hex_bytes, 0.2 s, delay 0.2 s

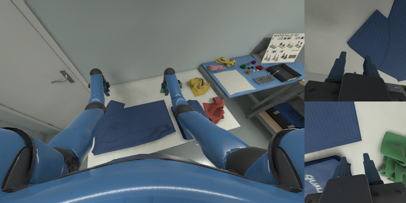R 121 722 560, -1 100 0, -19 0 98, 36. L -397 722 556, 0 100 1, 25 1 -97, 40. Base. Head 0 57. Camera 1681, 0 84 54, 100 0 0

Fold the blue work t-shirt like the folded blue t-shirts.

81A8177FC8097F17A39F17D57F57F98048047EA92B800800800800800
